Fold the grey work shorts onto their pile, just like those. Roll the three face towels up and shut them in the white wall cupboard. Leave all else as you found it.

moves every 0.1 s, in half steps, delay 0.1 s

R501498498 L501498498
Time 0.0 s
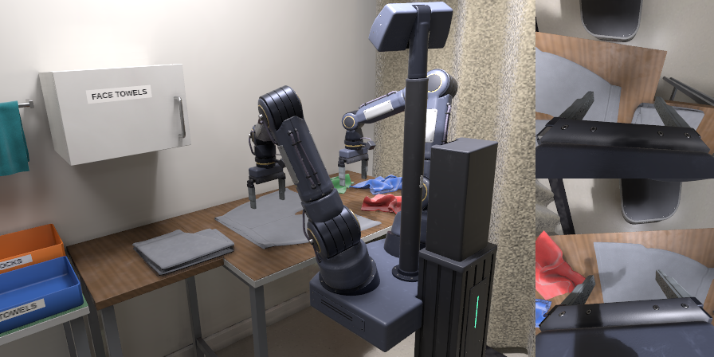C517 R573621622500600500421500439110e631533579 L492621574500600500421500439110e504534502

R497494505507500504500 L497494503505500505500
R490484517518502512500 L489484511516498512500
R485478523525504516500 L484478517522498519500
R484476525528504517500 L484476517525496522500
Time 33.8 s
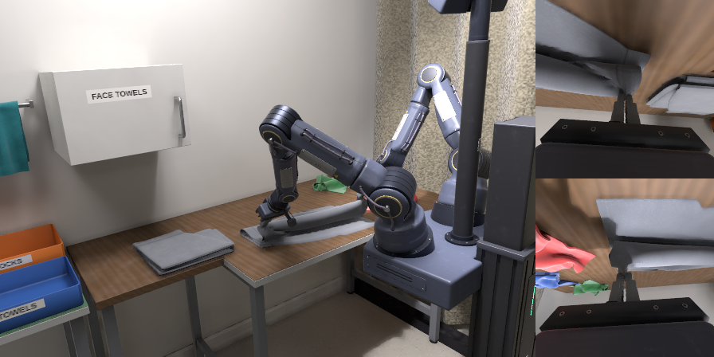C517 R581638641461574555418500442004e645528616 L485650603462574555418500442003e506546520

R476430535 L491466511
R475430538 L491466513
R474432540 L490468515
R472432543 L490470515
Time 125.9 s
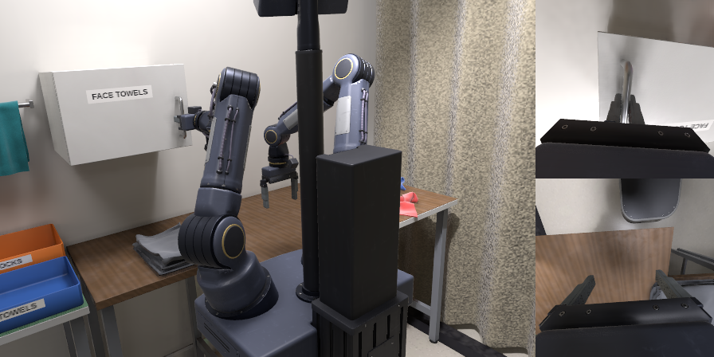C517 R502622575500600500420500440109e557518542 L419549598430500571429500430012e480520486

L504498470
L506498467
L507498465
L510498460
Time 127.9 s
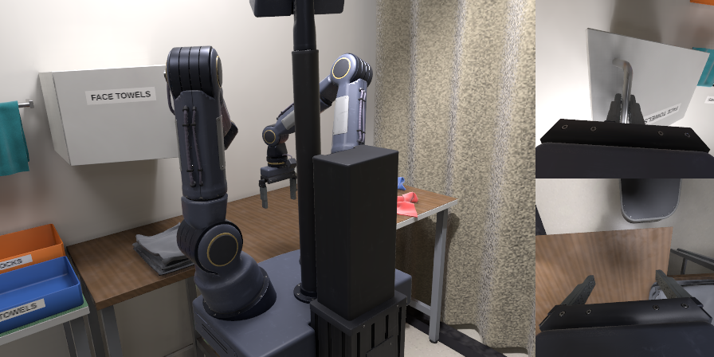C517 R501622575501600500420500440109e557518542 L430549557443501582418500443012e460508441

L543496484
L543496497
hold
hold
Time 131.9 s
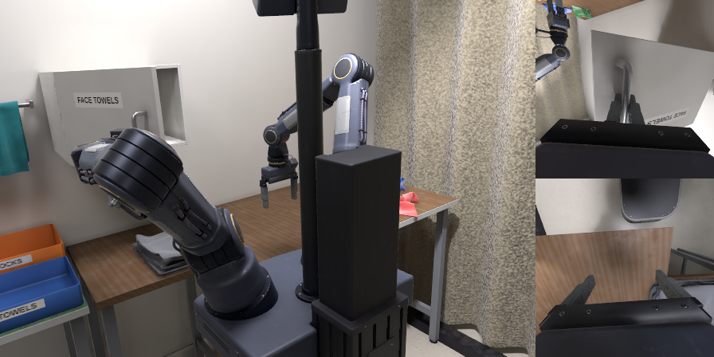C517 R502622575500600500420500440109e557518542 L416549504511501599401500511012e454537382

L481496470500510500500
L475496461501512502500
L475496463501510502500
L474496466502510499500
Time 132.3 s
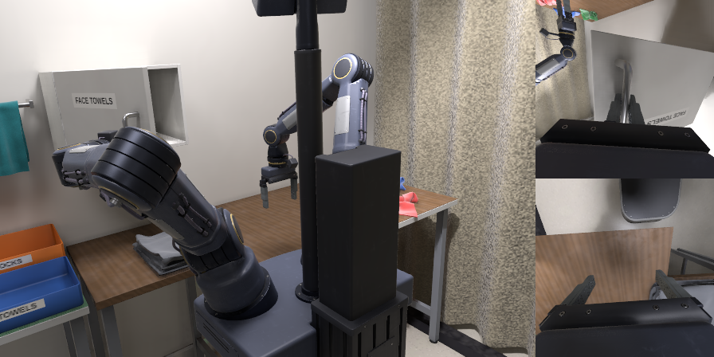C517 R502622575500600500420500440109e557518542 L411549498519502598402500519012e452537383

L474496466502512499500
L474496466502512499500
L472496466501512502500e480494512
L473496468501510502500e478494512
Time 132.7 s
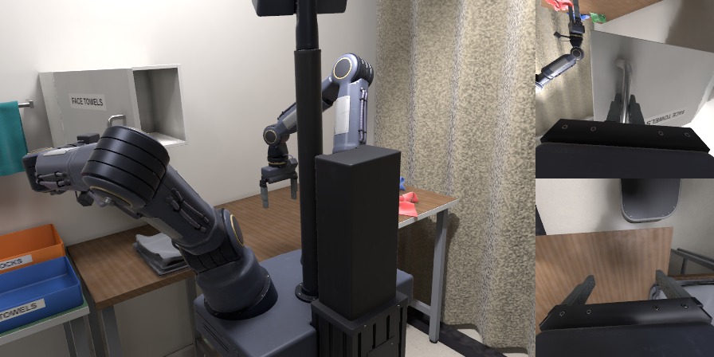C517 R502622575500600500420500440109e557518542 L405549491528501596404500528012e448536385

L473496468500510500500e476496511
L473496468502510499500e470500510
L471496469502512499500
L471496469501512502500
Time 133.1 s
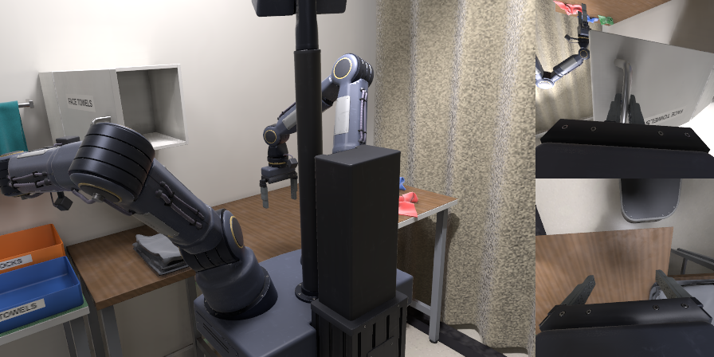C517 R502622575500600500420500440109e557518542 L398549485536501593407500536012e442535387

L469496469501510502500
L469496471500510500500
L470496473502510499500
L482496480502506499500
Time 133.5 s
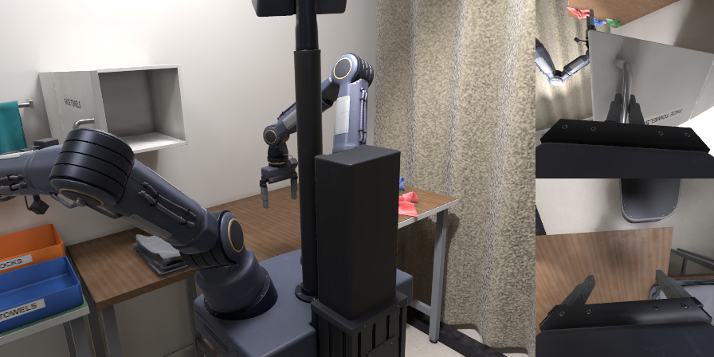C517 R502622575500600500420500440109e557518542 L391549480544501590410500544012e433538389

hold
hold
hold
L503496497500500500532
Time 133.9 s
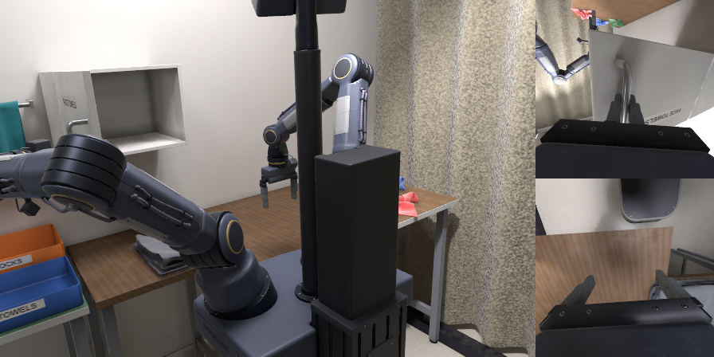C517 R502622575500600500420500440109e557518542 L390549480544501590410500544012e432539389

L501496498
hold
hold
L502498501
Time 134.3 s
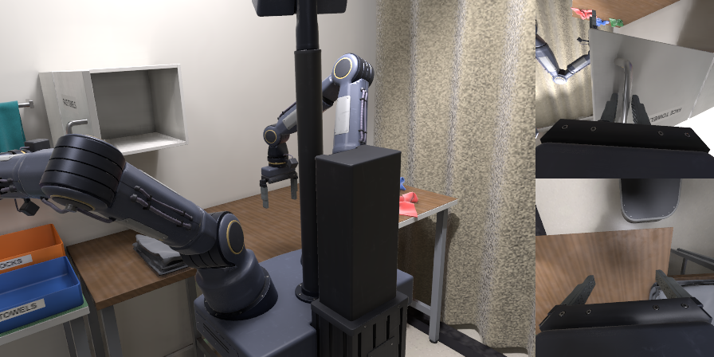C517 R502622575500600500420500440109e557518542 L390549479545501589410500545039e432539389

L500498500
L496498486
L492500469
L487500460
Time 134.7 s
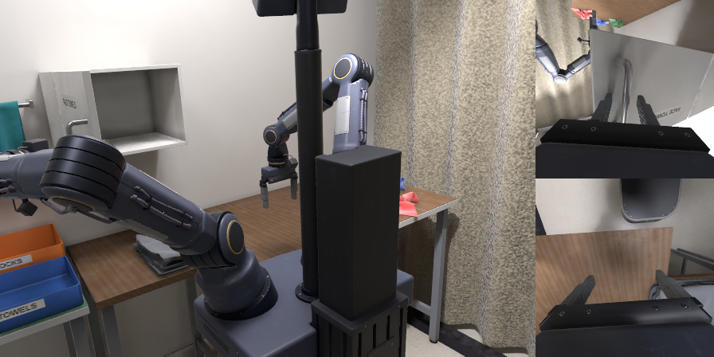C517 R502622575500600500420500440109e556518542 L389549476545501590410500545044e432539388

L484498457
L482498455
L483498459e495508495
L489498474
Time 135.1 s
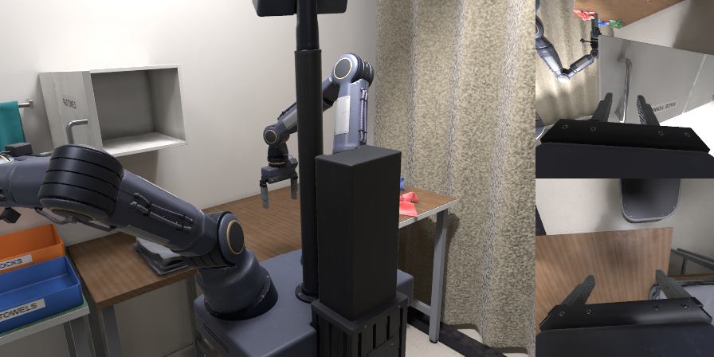C517 R502622575500600500420500440109e557518542 L385549467544501590410500544044e431542386

hold
hold
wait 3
L506498500
hold
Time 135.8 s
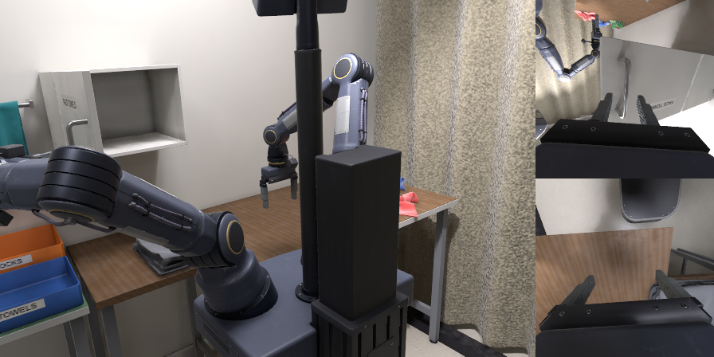C517 R502622575500600500420500440109e556518542 L384549466545501590410500545044e431542386

hold
hold
B496500500
B484498500
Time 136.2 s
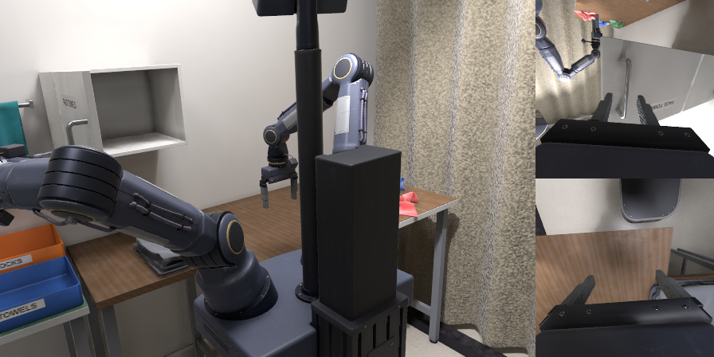C517 R502622575501600500420500440109e557518542 L385549467544501590410500544044e432542386

B468497500
L511494493 B454495499
B447494499
B449494499
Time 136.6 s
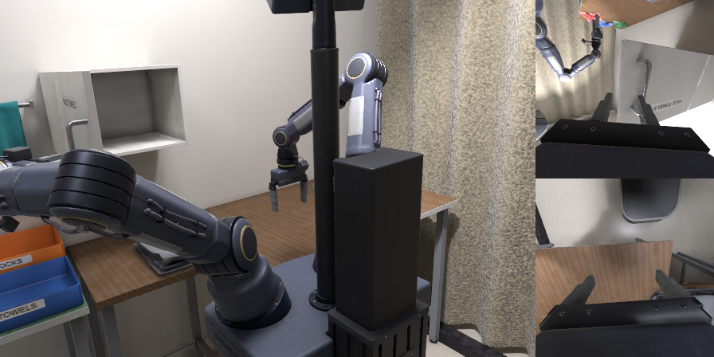C517 R514621562500600500420500441109e569517529 L397548453545501589411500545044e444542373

B458496500
B472497500
B489497500
L496502507500500500500 B499491500
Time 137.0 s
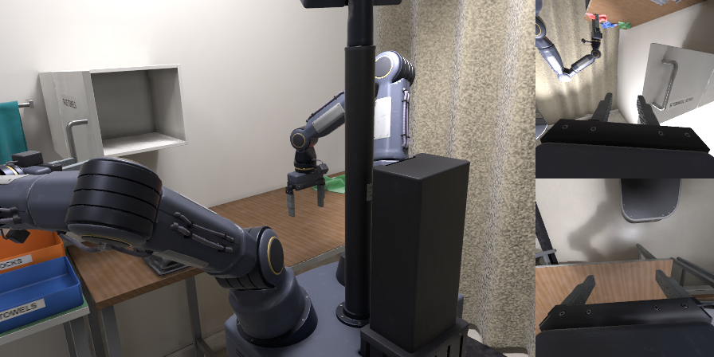C517 R523621552500600500420500441109e577518520 L405548444545501590410500545044e452542364

B503478500
B503464500
B503452500
L508496500 B504443500
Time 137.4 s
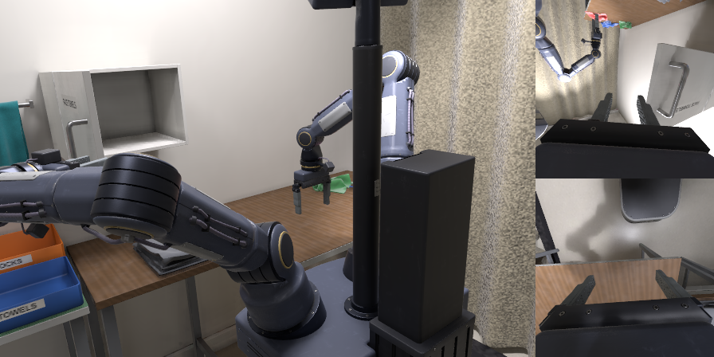C517 R532622562501600500420500441109e587518529 L415549454545501589411500545044e462542373

B505438500
B506435500
B506438501
B505442501
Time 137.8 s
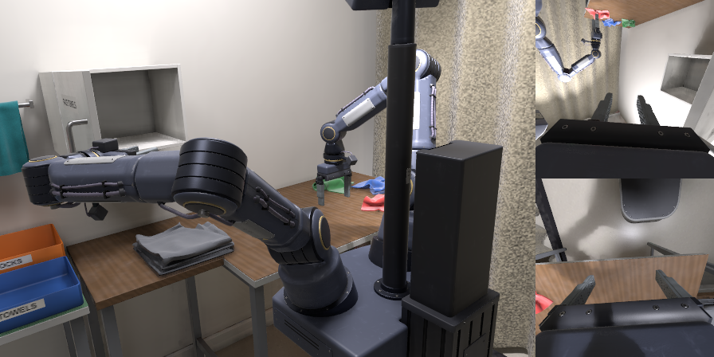C517 R552622579500600500420500440109e607518546 L435549471544501590410500545044e482542390

B504452500
B503462500
B502477500
hold
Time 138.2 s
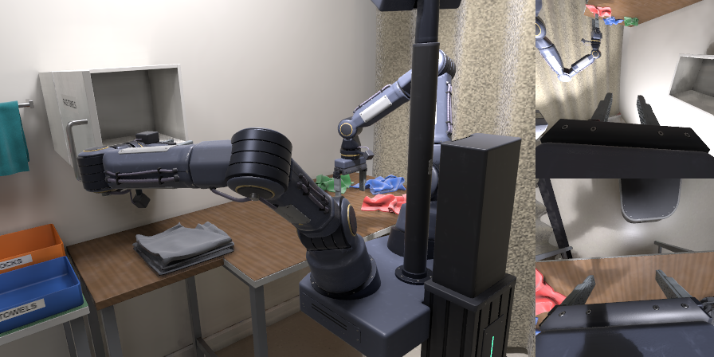C517 R565622590500600500420500440109e619518556 L448548482544501590410500544044e494542400

hold
hold
hold
hold
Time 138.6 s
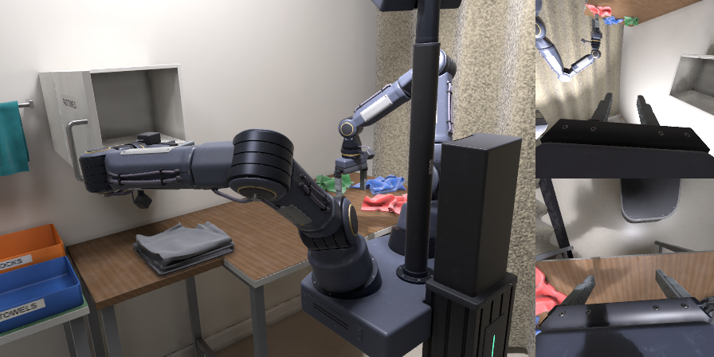C517 R565622590500600500420500440109e619518557 L447549481544501590410500544044e494542400

hold
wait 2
B500498500
B502492500
B504484500
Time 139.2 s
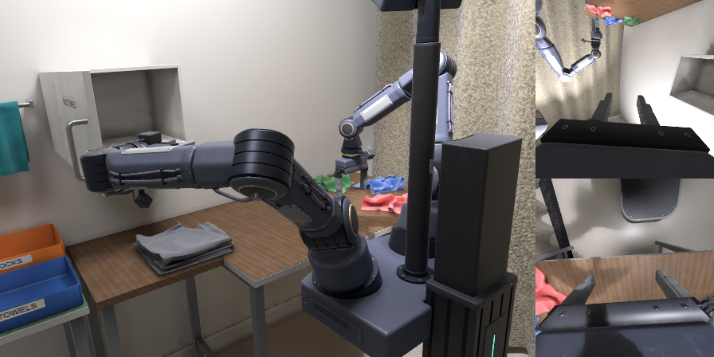C517 R565622590501600500420500440109e620518557 L448549481545501590410500545044e495542401

B505475500
B506467499
B508459499
B510452499
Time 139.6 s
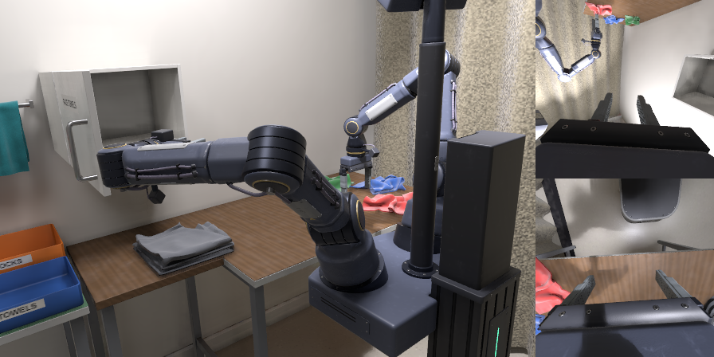C517 R573622598500600500420500441109e629518567 L456549490545501589411500545044e504542411

B512445499
B513440499
B513436499
B514431499
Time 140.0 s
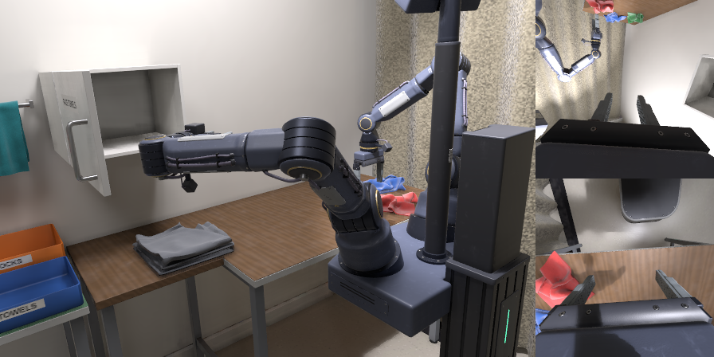C517 R589622616500600500419500441109e646518585 L471549508545501589411500545044e520542429

B514429499
B515429499
B515428499
B515427499
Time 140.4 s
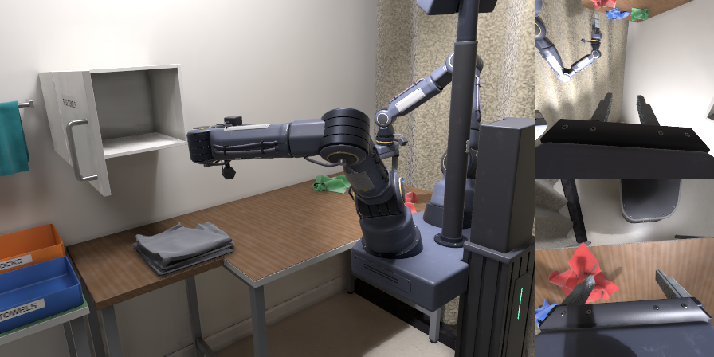C517 R610622638500600500419500441109e666518607 L492548530545501589411500545044e540542452

B515427499
B514432499
B513436499
B512441499
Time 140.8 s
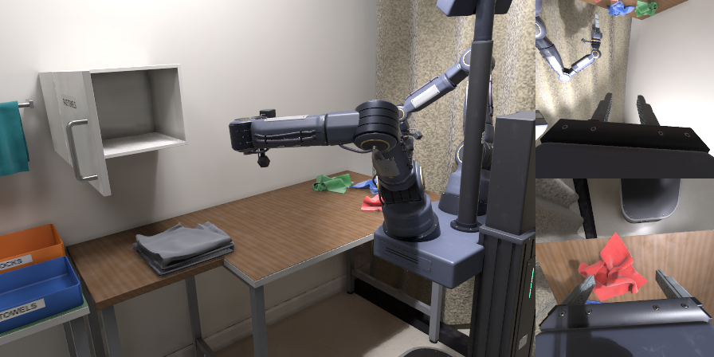C517 R631622660500600500419500441109e687518628 L513548553545501589411500545044e561542474

B511446499
B510450500
B509457500
B508464499
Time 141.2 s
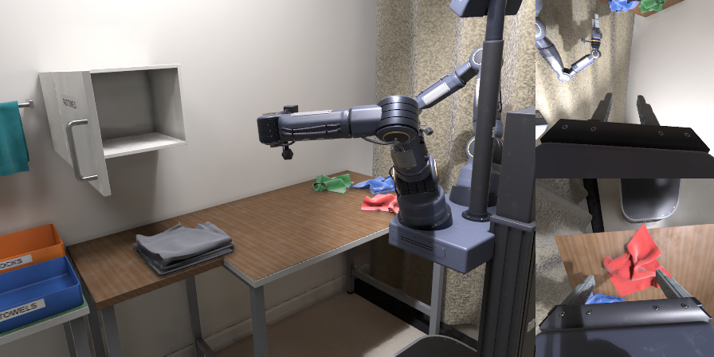C517 R646622676500600500419500441109e702518644 L528548569545501589411500545044e575542489

B506473499
B504481500
B502489500
hold
